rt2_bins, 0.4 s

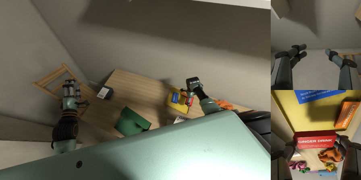R 351 -585 98, -26 -27 -93, 72 -70 1, 95, tips 0 -57 146, 12 54 146, -12 54 147. L 470 234 451, 100 -7 4, 4 10 -99, 50, tips 0 34 146, 12 -33 146, -12 -33 146. Base. Camera 118 -18 858, 51 -12 -85, -23 -97 0

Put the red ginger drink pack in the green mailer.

0 168 159 151 132 104 171 93 128 128 128 128 128 128 128 128 128 128 128 128 128 128 128 153 128 128 128 128 128 128 128 128 128 128 128 128
